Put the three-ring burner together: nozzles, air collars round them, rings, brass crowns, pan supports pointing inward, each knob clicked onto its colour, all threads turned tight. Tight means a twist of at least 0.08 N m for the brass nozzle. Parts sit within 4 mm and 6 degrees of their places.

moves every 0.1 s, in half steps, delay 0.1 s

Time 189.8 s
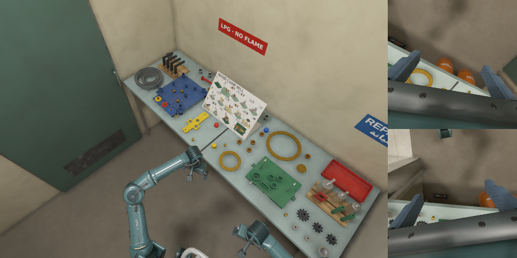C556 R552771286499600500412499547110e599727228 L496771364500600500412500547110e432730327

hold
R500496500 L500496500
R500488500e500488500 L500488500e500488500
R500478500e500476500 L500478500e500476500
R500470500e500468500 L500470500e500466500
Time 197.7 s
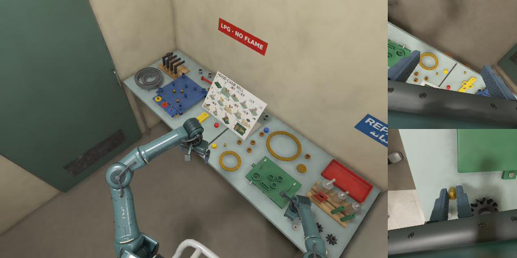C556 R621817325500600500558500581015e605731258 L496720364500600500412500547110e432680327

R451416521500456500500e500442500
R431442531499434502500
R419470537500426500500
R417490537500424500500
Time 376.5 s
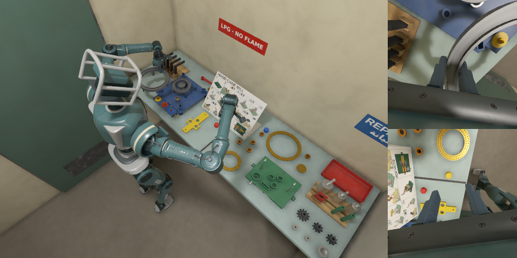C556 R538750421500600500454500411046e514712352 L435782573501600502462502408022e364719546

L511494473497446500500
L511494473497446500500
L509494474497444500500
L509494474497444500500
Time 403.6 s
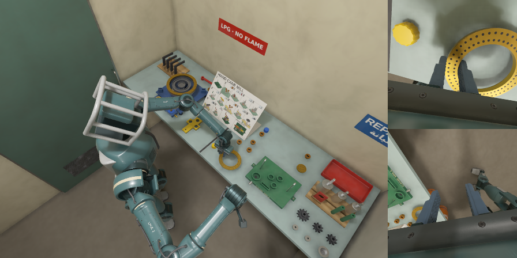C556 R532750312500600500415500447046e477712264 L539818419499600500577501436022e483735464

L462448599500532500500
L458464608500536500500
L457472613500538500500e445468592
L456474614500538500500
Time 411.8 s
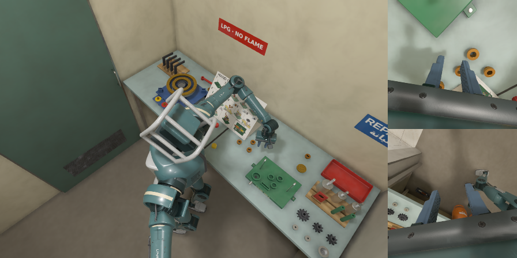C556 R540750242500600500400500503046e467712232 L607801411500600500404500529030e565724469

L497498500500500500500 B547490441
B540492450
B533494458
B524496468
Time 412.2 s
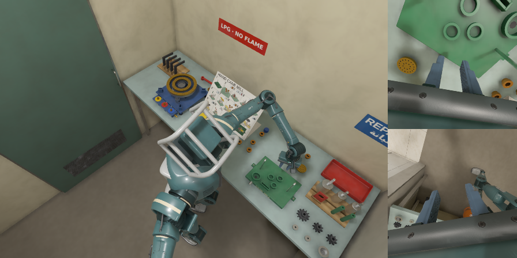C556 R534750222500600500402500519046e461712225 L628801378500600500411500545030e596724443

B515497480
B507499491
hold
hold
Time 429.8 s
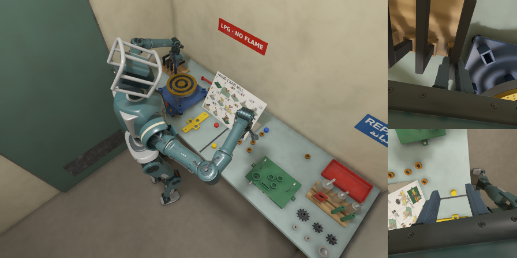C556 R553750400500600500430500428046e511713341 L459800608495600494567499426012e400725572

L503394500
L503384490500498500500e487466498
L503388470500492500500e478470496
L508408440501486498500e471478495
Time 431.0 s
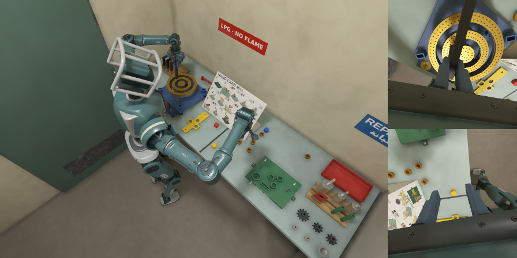C556 R553750400500600500430500428046e511712340 L465767559499600498591500459012e392716571

L516498374501470498500
L517500375500470500500
L517504375500472500500e582466495
L513520384500474500500e586470490
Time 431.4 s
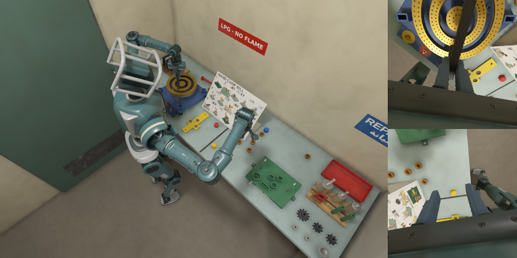C556 R553750400500600500430500428046e511712340 L468767532499600500598501480012e406710571

L510546404500478500500e581486489
L507564435500486500500
L504568465
L501554486497498500500
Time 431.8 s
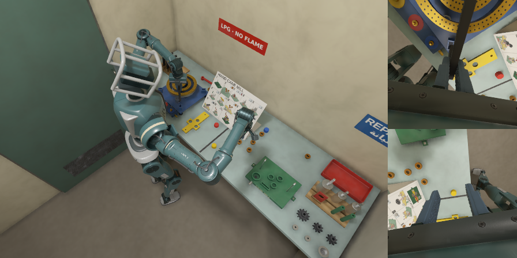C556 R553750400500600500430500428046e511712341 L470778515499600501600501493012e421711569

L498524496
L498504499500498500500
hold
hold
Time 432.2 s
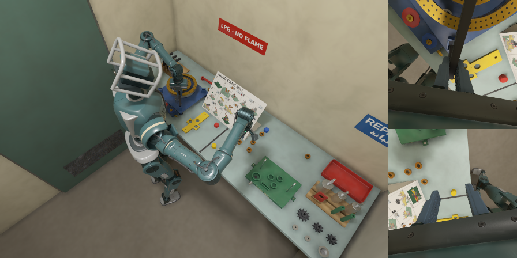C556 R553750400500600500431500428046e511712340 L470783514499600500600501495012e422712569

L500500500
L498504503
L496506505
L496506505
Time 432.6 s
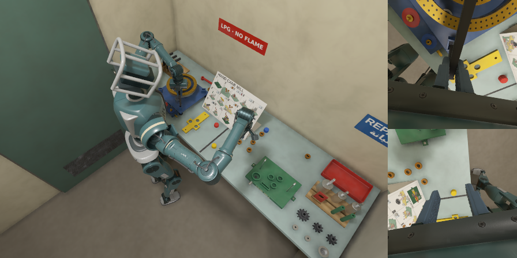C556 R553750400500600500430500428046e511712340 L469784514499600500600501495012e421713569

L498508503
L499510502
L499510502
L499508502
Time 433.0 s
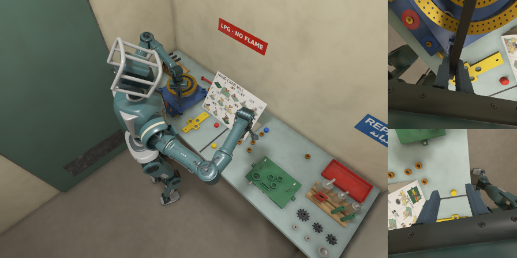C556 R553750400500600500430500428046e511712340 L469786515499600500600501495012e421714569

L500508500
L500508500
L500508500
L500508500
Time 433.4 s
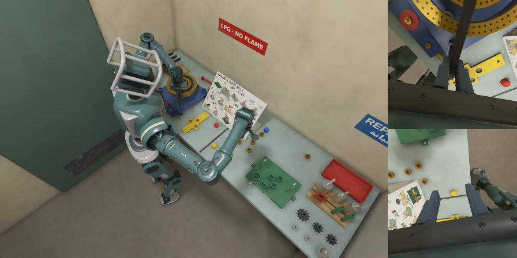C556 R553750400500600500430500428046e511712340 L469789515499600500600501495012e421715570

L500510500
L500510500
L500508500
L500508500
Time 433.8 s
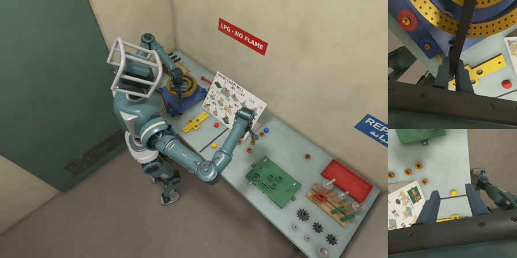C556 R553750400500600500430500428046e511712340 L469791515499600500600501495012e422717570

L500508500
L500508500
L500508500
L500510500
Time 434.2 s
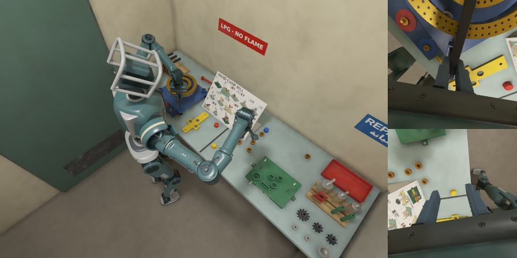C556 R553750400500600500430500428046e511712340 L469793515499600500600501495012e422718570

L499510502
L499508502e504496498
hold
L500502500
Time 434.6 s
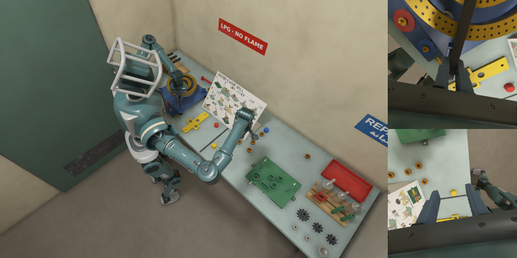C556 R553750400500600500431500428046e511712340 L469795515499600500600501495012e423718570

hold
hold
L500498500
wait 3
L500500500500500500510
L500500500500500500508
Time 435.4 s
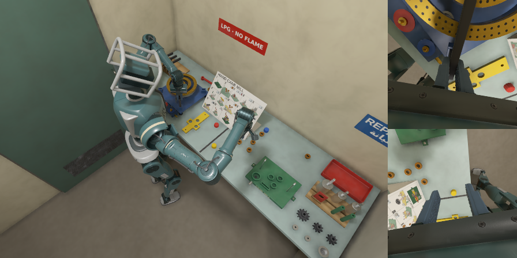C556 R553750400500600500430500428046e511712340 L469795515499600500600501495012e423718569

hold
hold
L500498500
L499470502
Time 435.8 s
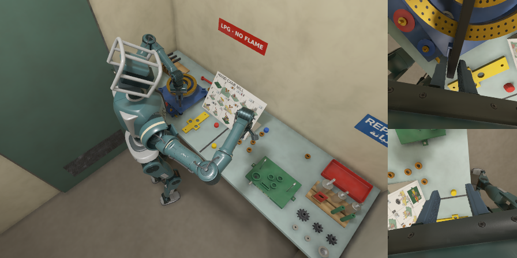C556 R553750400500600500430500428046e511712340 L469795515499600500600501495020e423718569

L500436507
L494432541500508500500
L485448582500518500500
L480478613497524500500
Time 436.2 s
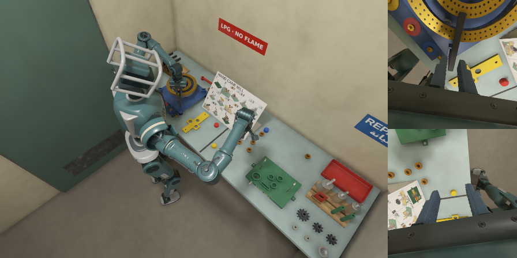C556 R553750400500600500430500428046e511712340 L468782524500600500599500488020e410714571

L477502623497526500500
L475514625500528500500e418518495
L477516626502528501500
L478514624499528502500
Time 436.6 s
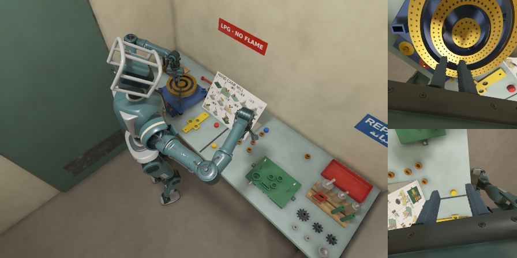C556 R553750400500600500430500428046e511712340 L463783552499600497595500468020e391719571

L476516627499528502500
L476516627499528502500
L477514626500530503500
L477514626502530501500
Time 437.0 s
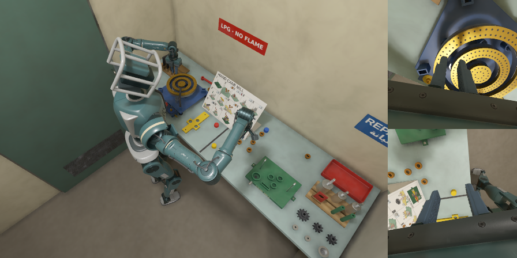C556 R553750400500600500430500428046e511712340 L458787579498600495586500448020e385722570

L477516626500528500500
L480514623499528502500e535492507
L482512617500526503500
L483510598502522501500
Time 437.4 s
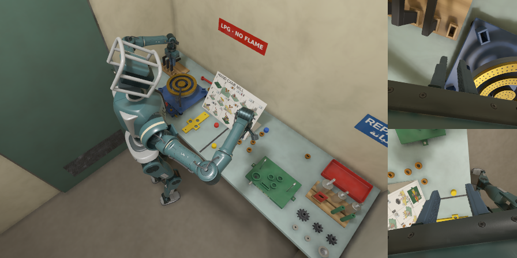C556 R553750400500600500431500428046e511712340 L453789606496600494574499432020e391721571

L486510578502518501500
L495506546502512501500
hold
hold
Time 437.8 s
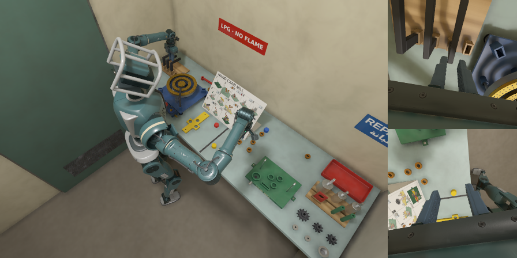C556 R553750400500600500430500428046e511712340 L451791617495600494567499426020e397722572

hold
L502526504500498500511
L504552505
L503554502
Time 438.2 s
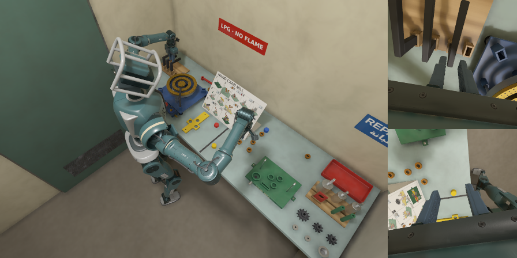C556 R553750400500600500430500428046e511712340 L452796618495600494568499426031e399724572

L500540500
L498520499
L500506500
hold
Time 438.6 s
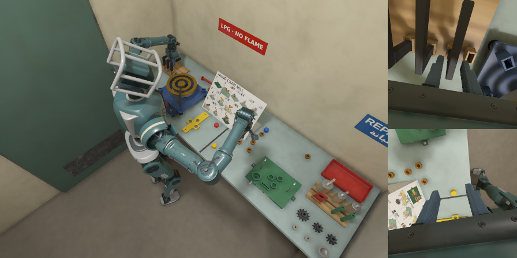C556 R553750400500600500430500428046e511712340 L452802618496600494568499426031e401725572

hold
L500498500500500500469
hold
L500500500
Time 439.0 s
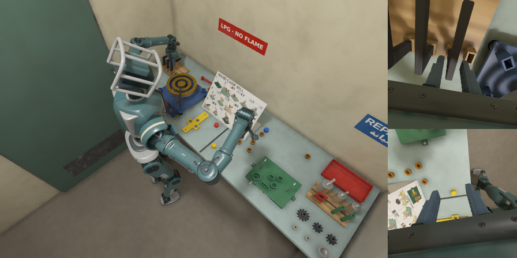C556 R553750400500600500430500428046e511712340 L452802618496600494568499426020e401725572

hold
hold
hold
L501496498
L502468501
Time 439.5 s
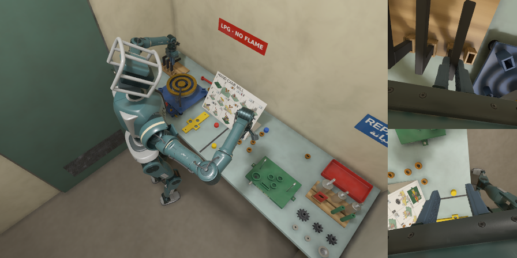C556 R553750400500600500430500428046e511712340 L452802618495600495568499426012e400725572

L504434498500502500500
L513414477501514498500
L520414450502530497500
L532444421504546495500e464482495
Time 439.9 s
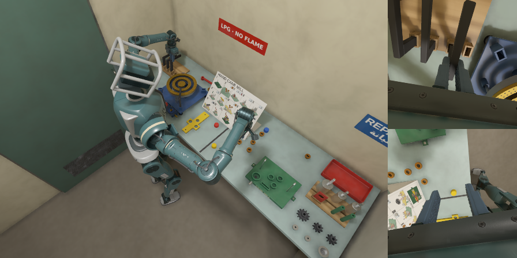C556 R553750400500600500430500428046e511712340 L453788614495600496562499421012e395721572

L538474403503558492500e468492496
L535490411502554494500e480500497
L526494432501540496500e487500498
L515498461500522497500e496500499
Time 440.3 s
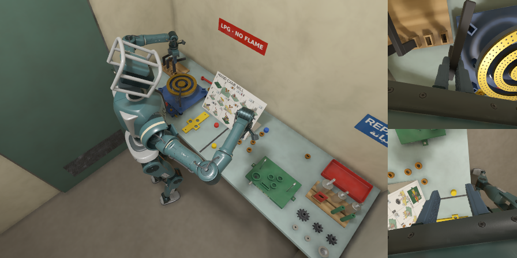C556 R553750400500600500430500428046e511712340 L460783595499600500527500404012e390720571

L505498486500508497500
hold
hold
B499498505
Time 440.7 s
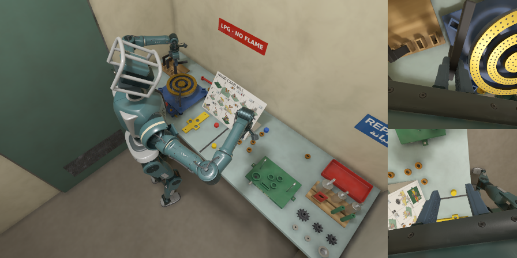C556 R553750400500600500430500428046e511712340 L461783592500600500520500402012e389720571

B494493518
B489485535
L497496498 B485479550
B483475558
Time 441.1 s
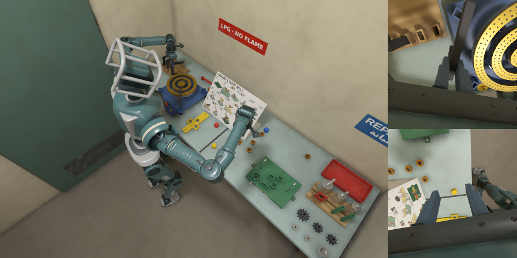C556 R555750405500600500436500423046e519712343 L449783590500600500528500404012e375720560

B482475559
B484477554
B488483541
B493490525
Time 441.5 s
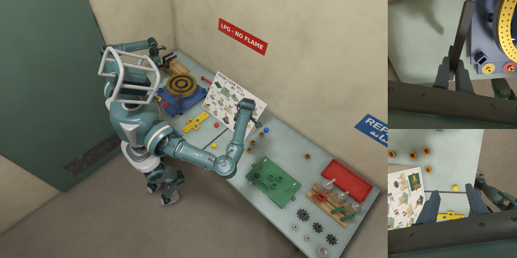C556 R557750416500600500450500413046e532712349 L420782580500600500544500410012e354720540

hold
hold
hold
hold
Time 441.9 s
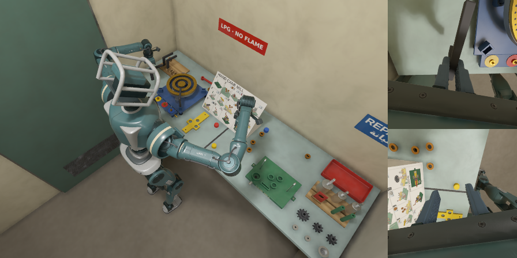C556 R557750419500600500453500412046e533712349 L416783578500600500547500411012e353720538

hold
L502470497500502500500
L508450489500508500500
L527462461500526500500
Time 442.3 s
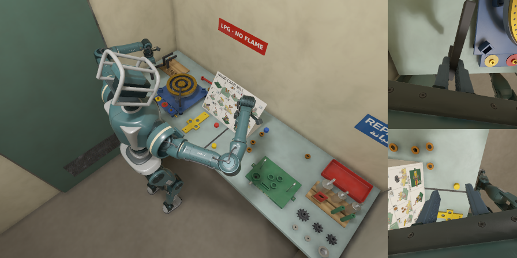C556 R557750419500600500453500412046e533712349 L417779578500600500545500411012e353719538

L546488432500544500500
L554512423500550500500
L552528429498548499500
L543530440498540499500
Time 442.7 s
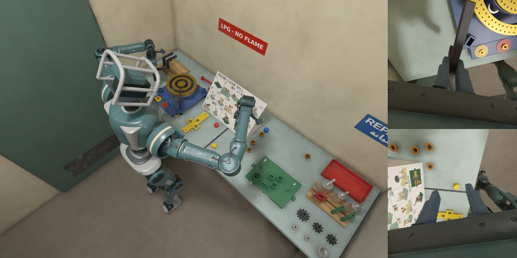C556 R557750418500600500453500412046e533712349 L426778564500600500514500401012e356719539

L532522454498530499500
L518510473500516500500
Le504492501
hold
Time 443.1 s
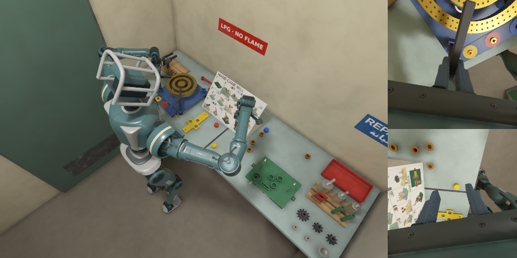C556 R557750418500600500453500412046e533712349 L432783555500600500496500400012e359719540

hold
L500500500
L500504500
L502506501500502500500
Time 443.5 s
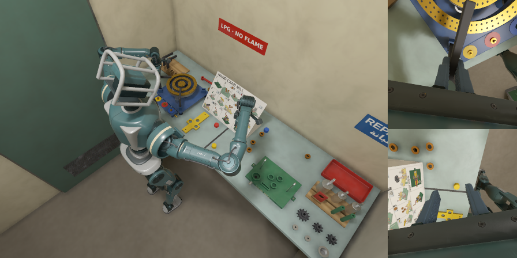C556 R557750418500600500453500412046e533712349 L432783555500600500496500400012e359718540

L502508501
L503508500
L501508498
L500508500
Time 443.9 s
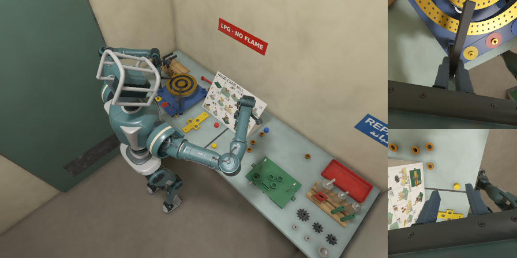C556 R557750418500600500453500412046e533712349 L433785556500600500495500400012e360719541

L500510500
L500510500
L500508500
L500508500
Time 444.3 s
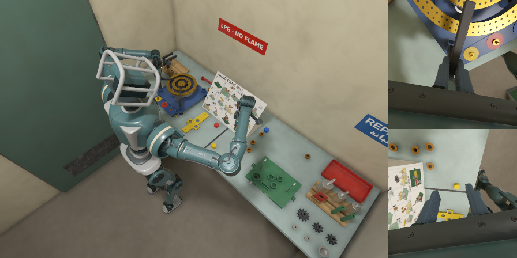C556 R557750418500600500453500412046e533712349 L432788556499600500495500400012e360720541

L500508500
L501510498
L501510498
L500508500
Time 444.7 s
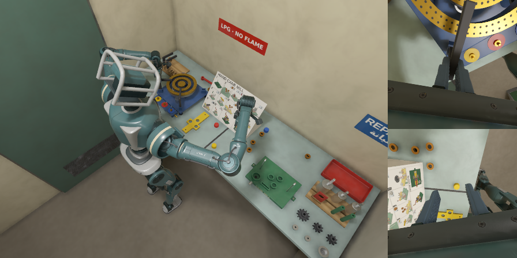C556 R557750418500600500453500412046e533712349 L432790556500600500495500400012e360720541

L502508501
L500508500
L501508498
L501510498
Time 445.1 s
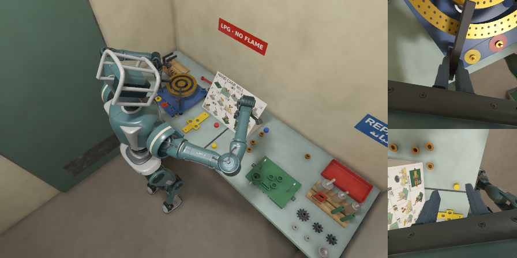C556 R557750418500600500453500412046e533712349 L432793556500600500495500400012e361721541

L500510500
L502508501
L500504500
hold
